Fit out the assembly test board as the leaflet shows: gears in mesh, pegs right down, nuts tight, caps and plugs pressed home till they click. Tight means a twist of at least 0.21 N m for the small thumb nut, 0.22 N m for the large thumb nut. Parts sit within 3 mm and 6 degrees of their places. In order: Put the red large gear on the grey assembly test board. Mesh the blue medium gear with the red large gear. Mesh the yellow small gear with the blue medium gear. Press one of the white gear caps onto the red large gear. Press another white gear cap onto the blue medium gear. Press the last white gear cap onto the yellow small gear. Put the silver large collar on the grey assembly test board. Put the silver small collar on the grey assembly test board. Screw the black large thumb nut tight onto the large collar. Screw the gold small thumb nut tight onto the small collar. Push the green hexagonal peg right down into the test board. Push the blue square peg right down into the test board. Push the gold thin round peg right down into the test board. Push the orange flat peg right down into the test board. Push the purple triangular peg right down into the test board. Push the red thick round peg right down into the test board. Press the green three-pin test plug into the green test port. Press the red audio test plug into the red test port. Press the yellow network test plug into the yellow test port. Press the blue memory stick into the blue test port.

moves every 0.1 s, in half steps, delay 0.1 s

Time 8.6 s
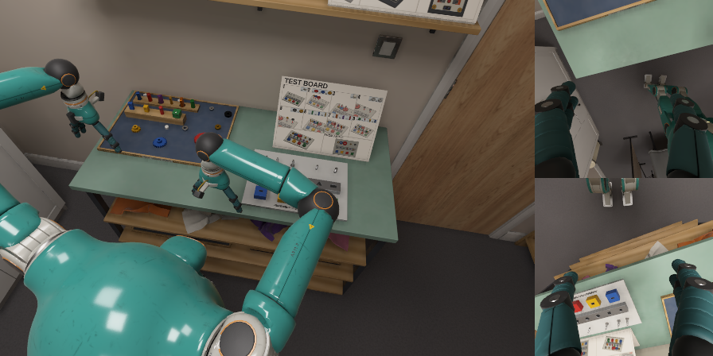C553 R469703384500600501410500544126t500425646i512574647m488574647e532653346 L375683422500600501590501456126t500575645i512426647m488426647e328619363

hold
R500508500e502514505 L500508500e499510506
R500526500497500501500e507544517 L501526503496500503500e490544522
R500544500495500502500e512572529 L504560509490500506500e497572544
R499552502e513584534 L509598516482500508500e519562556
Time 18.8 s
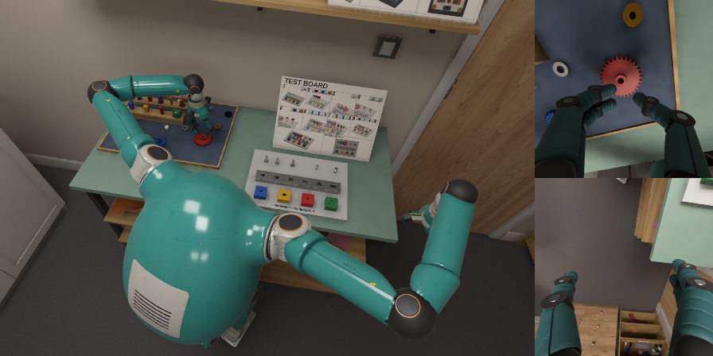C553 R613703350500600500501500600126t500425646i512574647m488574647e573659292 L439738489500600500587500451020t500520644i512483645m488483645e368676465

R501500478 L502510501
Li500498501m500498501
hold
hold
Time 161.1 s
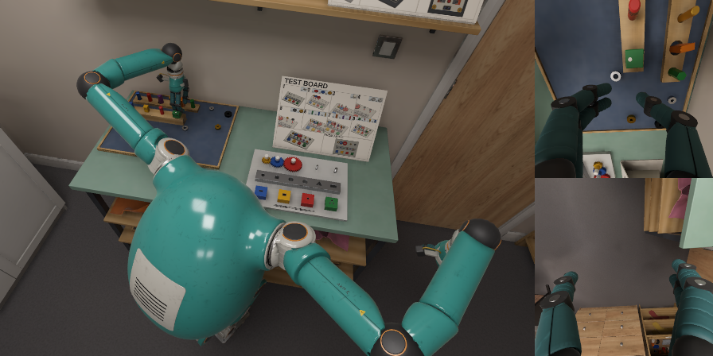C553 R616703326500600500518500598126t500425646i512574647m488574647e562659276 L420723512500600500527500596034t500526645i512475647m488475647e369661457

B512477500
B509482500
B507487500
B504492500
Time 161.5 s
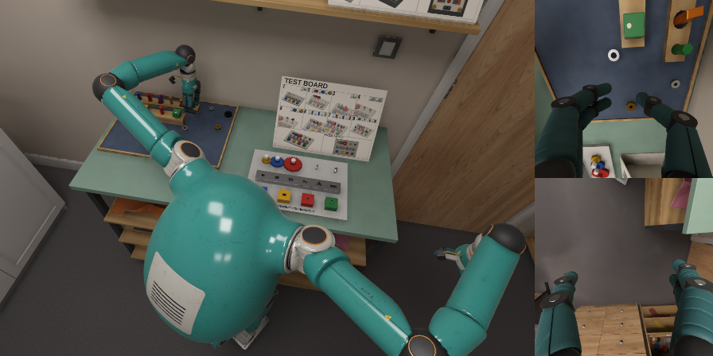C553 R628703324500600500518500598126t500425646i512574647m488574647e575659273 L431723510500600500527500596034t500526645i512475647m488475647e382661454

hold
hold
hold
hold
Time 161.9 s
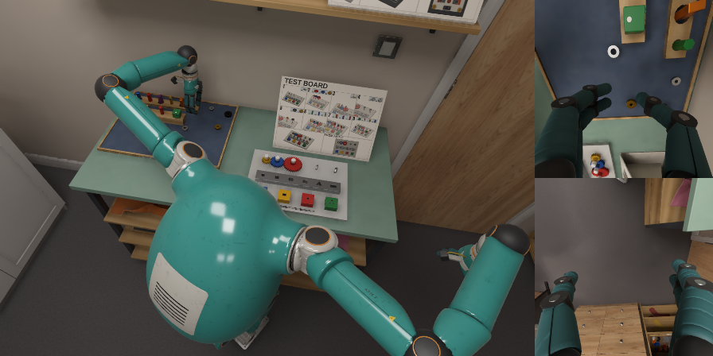C553 R628703324500600500518500598126t500425646i512574647m488574647e576659273 L432723510500600500527500596034t500526645i512475647m488475647e383661454

hold
hold
hold
L479504497
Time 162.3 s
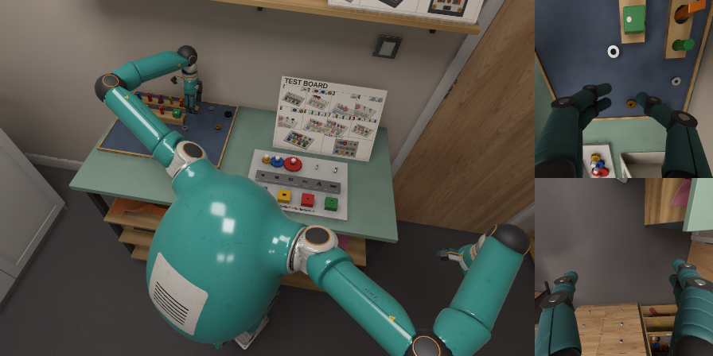C553 R628703324500600500518500598126t500425646i512574647m488574647e576659273 L432723510500600500527500596034t500526645i512475647m488475647e383661454

L457512495
L442536493502500501500
L439562494503500499500
L457570495503500499500
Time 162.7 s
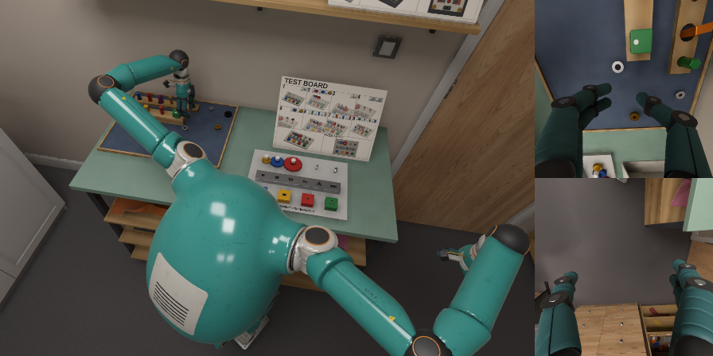C553 R628703324500600500518500598126t500425646i512574647m488574647e576659273 L422729509500600501527499596034t500526645i512475647m488475647e381659449

L479564497
L492546498
L498526499
L500512500
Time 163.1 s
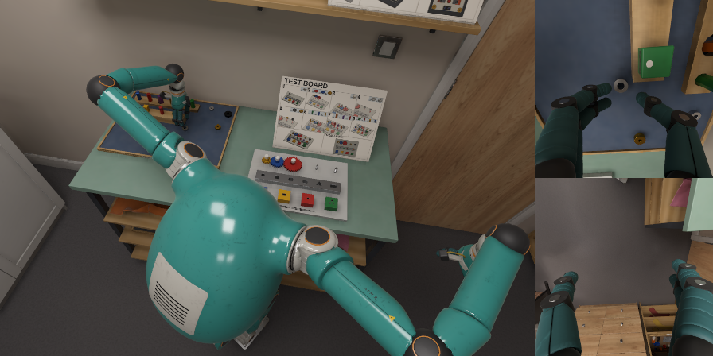C553 R628703324500600500518500598126t500425646i512574647m488574647e576659273 L418741509500600502527499596034t500526645i512475647m488475647e380658448

hold
hold
L500500500
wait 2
L498512499
L497524496498500499500
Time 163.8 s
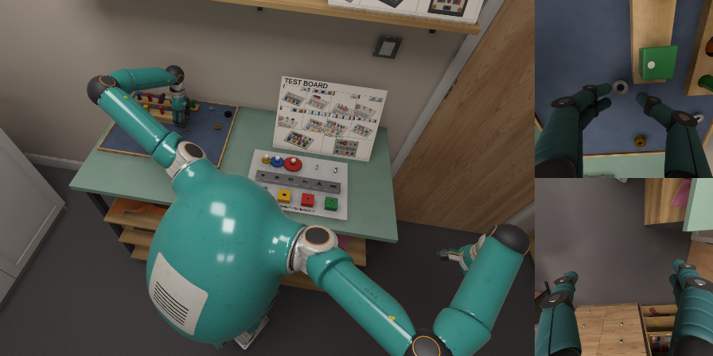C553 R628703324500600500518500598126t500425646i512574647m488574647e576659273 L418742509500600502527498596034t500526645i512475647m488475647e380659448

L497530496
L498528499
L500520500
L501512498
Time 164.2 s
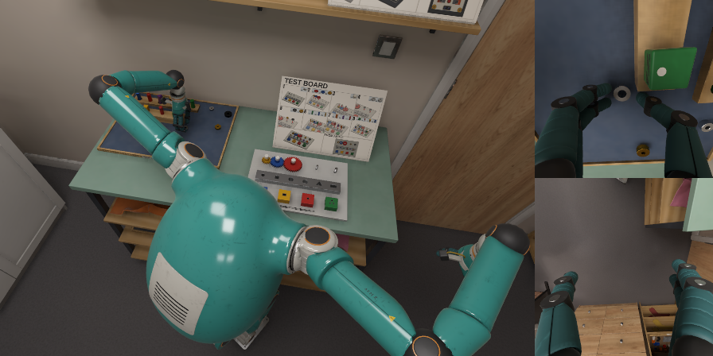C553 R628703324500600500518500598126t500425646i512574647m488574647e576659273 L417748508500600501527499596034t500526645i512475647m488475647e381659450

L500506500
L500504500
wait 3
Lt500496500i500505500m500505500
hold
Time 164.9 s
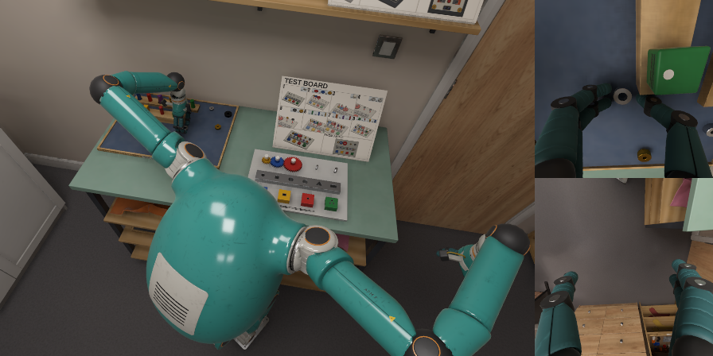C553 R628703324500600500518500598126t500425646i512574647m488574647e576659273 L417750508500600501527499596034t500526645i512475646m488475647e381660450

Lt500496500m500505500
Lt500496500i500505500m500506500
Lt500496500i500505500
Lt500496500i500505500
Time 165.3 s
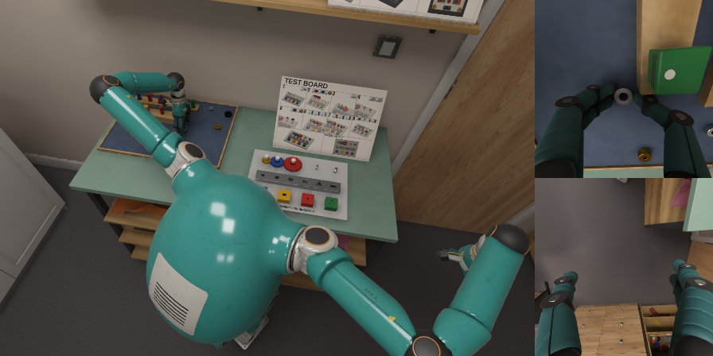C553 R628703324500600500518500598126t500425646i512574647m488574647e576659273 L417750508500600500527500596026t500521645i512480647m488477647e381660450

Lt500496500i500505500m500507499
Lt500501500i500500499
Li500500499m500507499
Lt500498500i500502500m500501500
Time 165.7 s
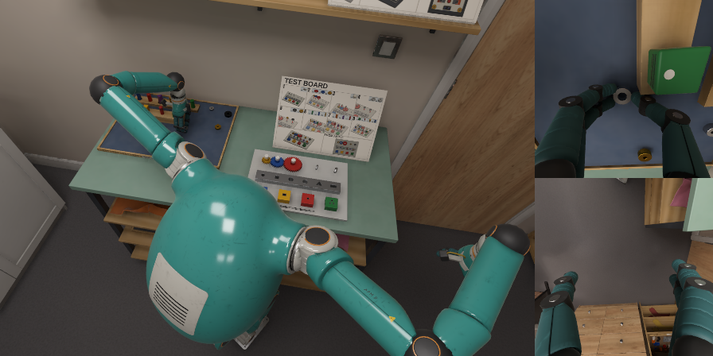C553 R628703324500600500518500598126t500425646i512574647m488574647e576659273 L417750508500600501527499596020t500519646i512482647m488481647e381660450

Lt500494498i500505499m500502499
Lt500492498i500506499m500503499
Lt500494498
Lm500504499
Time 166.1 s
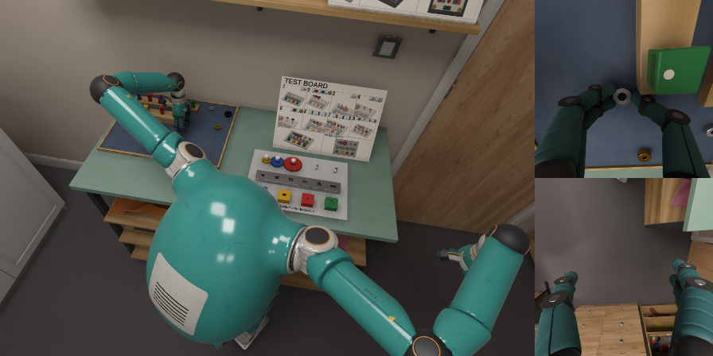C553 R628703324500600500518500598126t500425646i512574647m488574647e576659273 L417750508500600501527499596019t500518645i512482647m488482647e381660450

hold
L499502502500500500500
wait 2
L500498500
L502490501
L502476501e493502492
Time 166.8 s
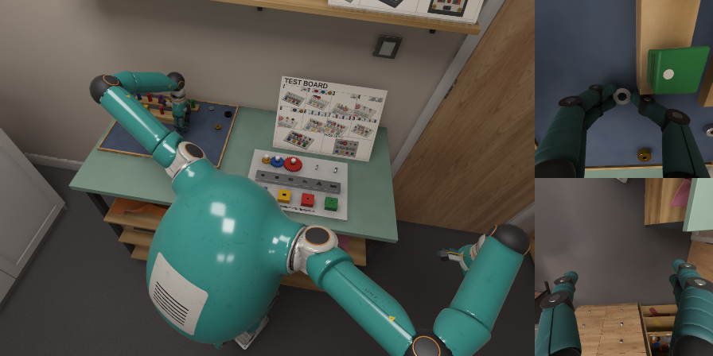C553 R628703324500600500518500598126t500425646i512574647m488574647e576659273 L417749508500600501527499596018t500518645i512482647m488482647e381660450

L507460504
L531444515
L558436523
L588448527
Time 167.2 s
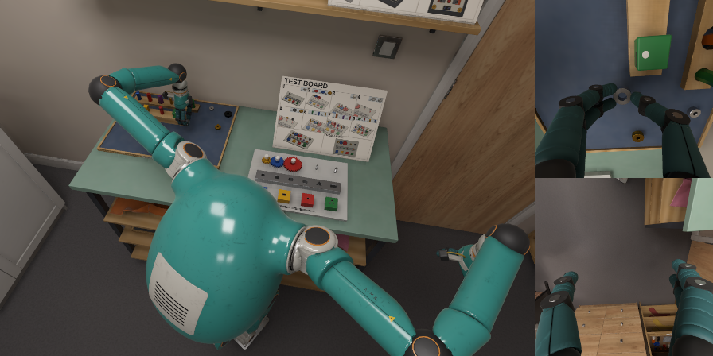C553 R628703324500600500518500598126t500425646i512574647m488574647e576659273 L422739510500600501527499596018t500518645i512482647m488482647e381660450

L611462526
L622478514
L626488498
L627494480
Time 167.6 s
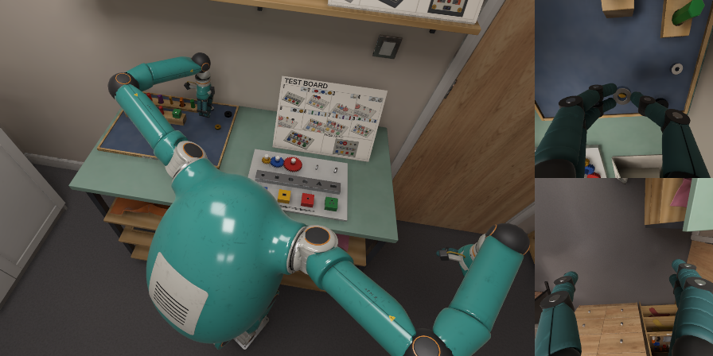C553 R628703324500600500518500598126t500425646i512574647m488574647e576659273 L446732514500600501527499596018t500518645i512482647m488482647e389666463

L622500464
L615500449e561522547
L610500437
L605500429501500498500
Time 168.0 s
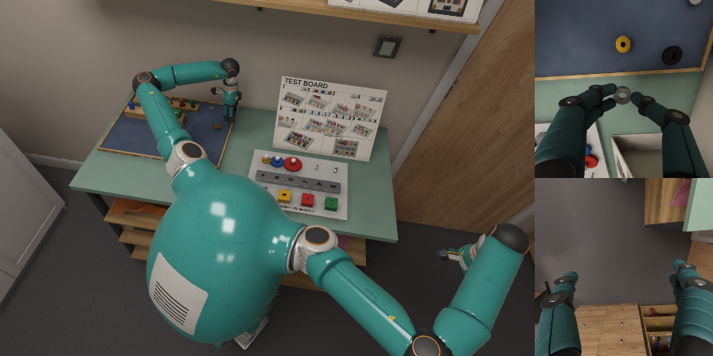C553 R628703324500600500518500598126t500425646i512574647m488574647e576659273 L473731506500600501527499596018t500518645i512482647m488482647e402674476

L601502423
L598500417
L595500413500500500500e590512531
L594500412
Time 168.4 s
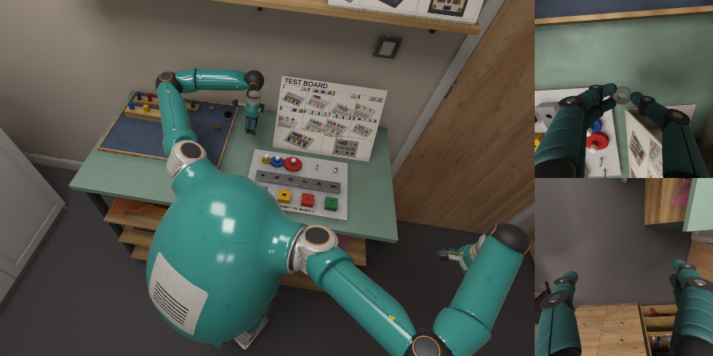C553 R628703324500600500518500598126t500425646i512574647m488574647e576659273 L496731488501600502527498596018t500518645i512482647m488482647e419678485

L593500414
L594500415
L597500418501500498500
L601500423e622500489
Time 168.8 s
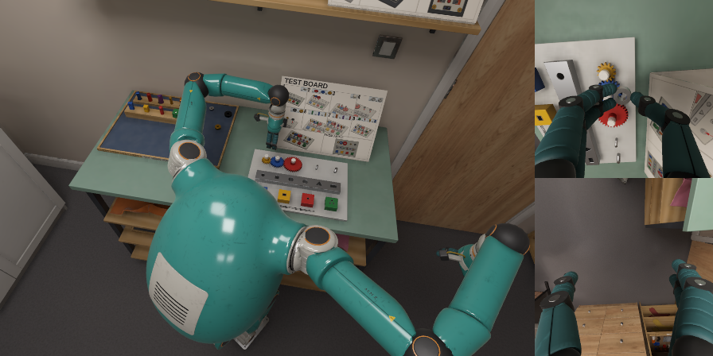C553 R628703324500600500518500598126t500425646i512574647m488574647e576659273 L517731469501600502527498596018t500518645i512482647m488482647e442681489

L605500428
L610500437
L616502447
L620502463
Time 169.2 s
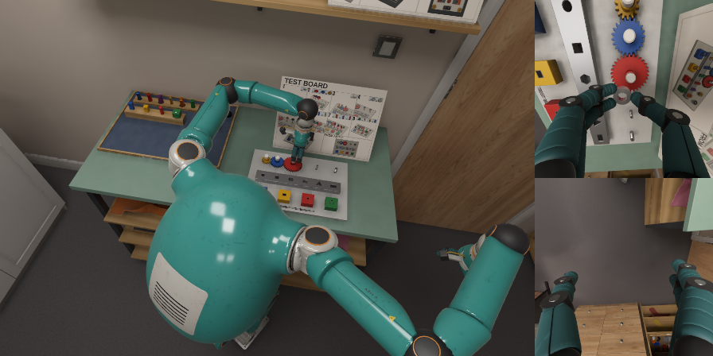C553 R628703324500600500518500598126t500425646i512574647m488574647e576659273 L541731454500600502527498596018t500518645i512482647m488482647e470681484

L623506478
L623510496
L615516510
L590526519502500496500
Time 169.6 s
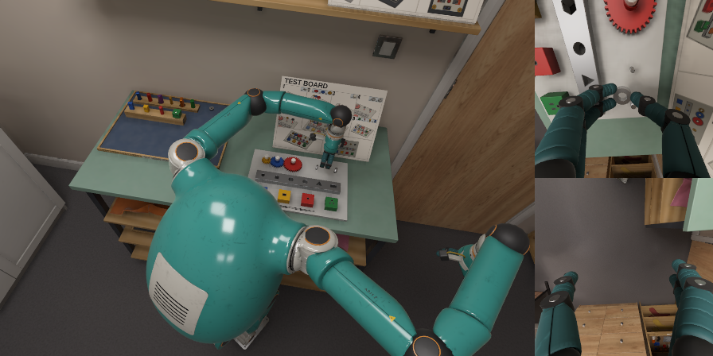C553 R628703324500600500518500598126t500425646i512574647m488574647e576659273 L568733450500600502527498596018t500518645i512482647m488482647e494682471

L560530519
L531526515
L511520508
L503512504
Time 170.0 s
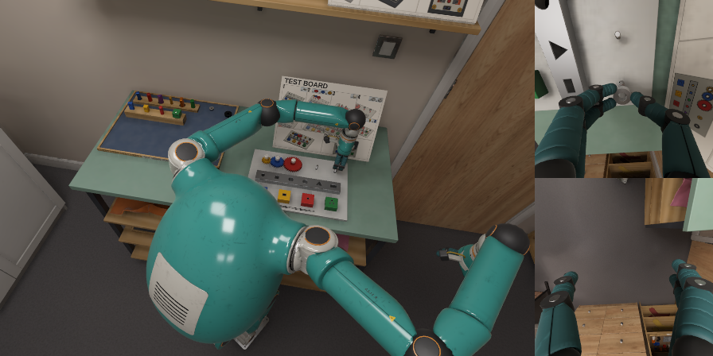C553 R628703324500600500518500598126t500425646i512574647m488574647e576659273 L580739453501600503527497596018t500518645i512482647m488482647e505685461

hold
hold
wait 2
L498504499
L496506498
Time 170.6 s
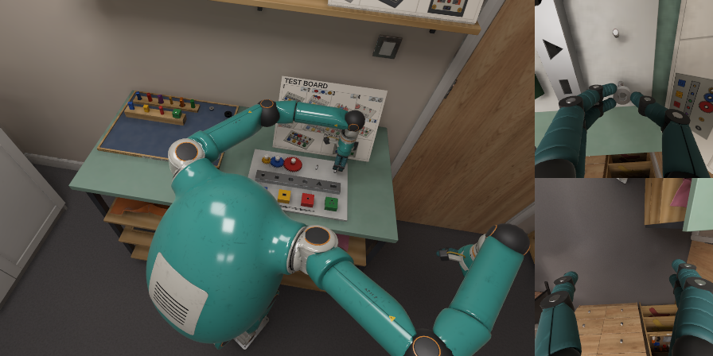C553 R628703324500600500518500598126t500425646i512574647m488574647e576659273 L580740454501600503527497596018t500518645i512482647m488482647e505685461

L496508498
L496508498
L498508499
L500510500
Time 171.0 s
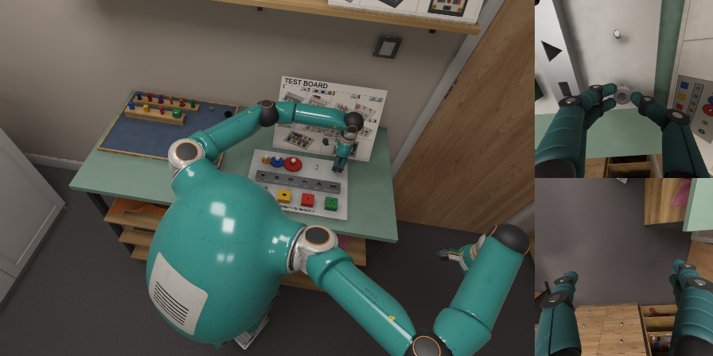C553 R628703324500600500518500598126t500425646i512574647m488574647e576659273 L579741453502600503527497596018t500518645i512482647m488482647e504686462

L501514498499502502500
L500516500
L500518500
L500520500
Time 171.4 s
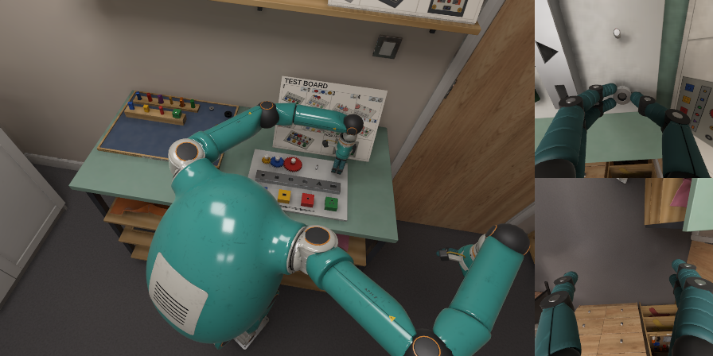C553 R628703324500600500518500598126t500425646i512574647m488574647e576659273 L579744453501600503528497596018t500518645i512482647m488482647e505688461

L500522500
L500520500
hold
hold
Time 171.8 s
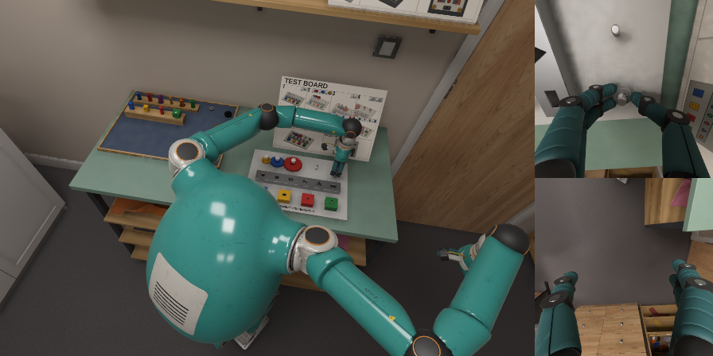C553 R628703324500600500518500598126t500425646i512574647m488574647e576659273 L579748453501600502528497596018t500518645i512483647m488482647e505690461

hold
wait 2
Lt500497499i500503499m500502499
Lt500499500i500501500m500501500
Lt500501500i500498500m500498500
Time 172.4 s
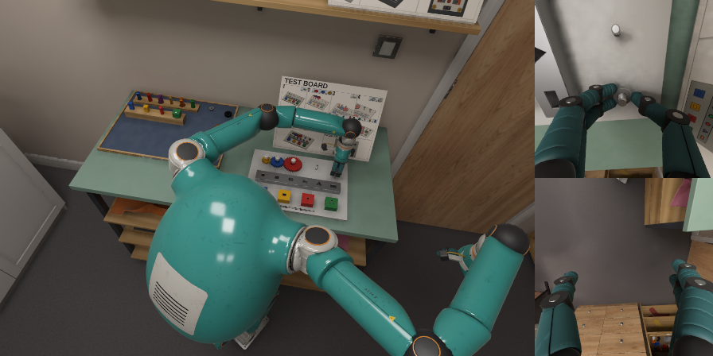C553 R628703324500600500518500598126t500425646i512574647m488574647e576659273 L579748453501600502528498596019t500518645i512483647m488482646e505690461

Lt500503500i500497500m500497500
L500502500t500504499i500495500m500495500
Lt500506499i500492500m500493500
Lt500505500i500491500m500492500
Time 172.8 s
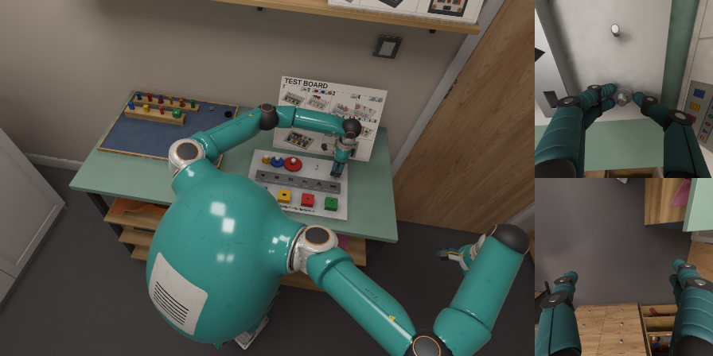C553 R628703324500600500518500598126t500425646i512574647m488574647e576659273 L579749453501600502528497596025t500522645i512481646m488480646e505690461

Li500492501m500493501
Li500494501m500494501
hold
L500490500
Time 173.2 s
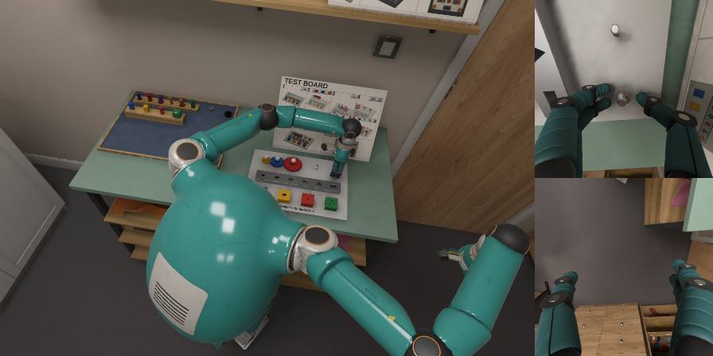C553 R628703324500600500518500598126t500425646i512574647m488574647e576659273 L579748453501600502528497596035t500526645i512474646m488474646e505690461

L500470500
L482452499i500501500m500501500
L451446498499500502500i500503500m500503500
L418452501
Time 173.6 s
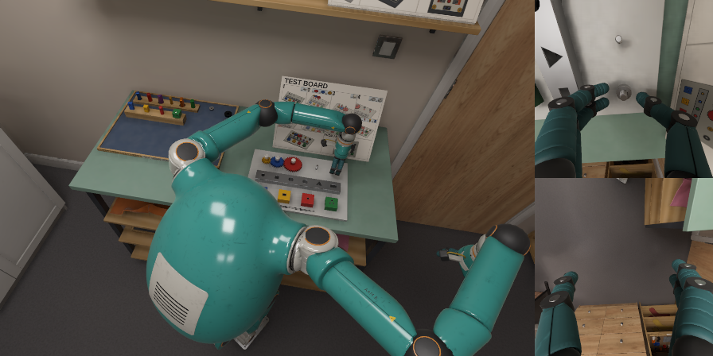C553 R628703324500600500518500598126t500425646i512574647m488574647e576659273 L576741453501600503528497596037t500526645i512472647m488472647e503687463

L392470505
L377486513i500501500m500501500
L372492521m500501500
L374496531
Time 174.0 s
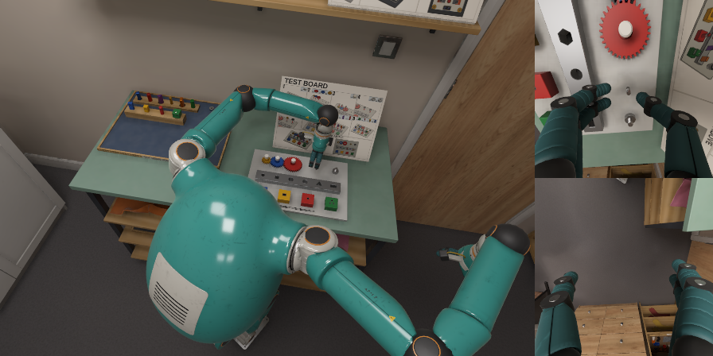C553 R628703324500600500518500598126t500425646i512574647m488574647e576659273 L552735455501600503528497596034t500526645i512474647m488474647e485684478

L380500541
L383502552
L388502560
L393500567e375488512
